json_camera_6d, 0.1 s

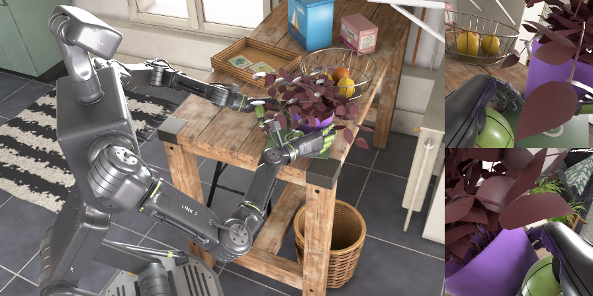R 285 -65 1382, 26 -46 85, 95 -2 -30, 96, tips 15 -15 121, 21 109 123, 4 109 123, -12 104 121, -28 103 103. L 195 -79 1464, 59 80 -13, -80 54 -26, 64, tips 10 5 123, 21 -73 126, 4 -74 126, -13 -88 121, -34 -117 92. Camera 949, -10 -75 -66
{"right": {"position": [0.285, -0.065, 1.382], "rotation": [-0.152, -0.886, -0.438, 0.955, -0.017, -0.297], "gripper": 0.096, "thumb": [0.015, -0.015, 0.121], "index": [0.021, 0.109, 0.123], "middle": [0.004, 0.109, 0.123], "ring": [-0.012, 0.104, 0.121], "little": [-0.028, 0.103, 0.103]}, "left": {"position": [0.195, -0.079, 1.464], "rotation": [0.136, -0.256, -0.957, -0.798, 0.545, -0.259], "gripper": 0.064, "thumb": [0.010, 0.005, 0.123], "index": [0.021, -0.073, 0.126], "middle": [0.004, -0.074, 0.126], "ring": [-0.013, -0.088, 0.121], "little": [-0.034, -0.117, 0.092]}}

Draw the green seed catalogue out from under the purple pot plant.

{"right": {"position": [0.285, -0.065, 1.382], "rotation": [-0.157, -0.887, -0.435, 0.954, -0.021, -0.300], "gripper": 0.094, "thumb": [0.013, -0.010, 0.122], "index": [0.022, 0.105, 0.124], "middle": [0.004, 0.109, 0.123], "ring": [-0.012, 0.105, 0.121], "little": [-0.028, 0.103, 0.103]}, "left": {"position": [0.196, -0.079, 1.463], "rotation": [0.133, -0.256, -0.957, -0.796, 0.547, -0.257], "gripper": 0.064, "thumb": [0.014, 0.006, 0.123], "index": [0.021, -0.074, 0.126], "middle": [0.004, -0.075, 0.126], "ring": [-0.013, -0.088, 0.121], "little": [-0.034, -0.118, 0.092]}}
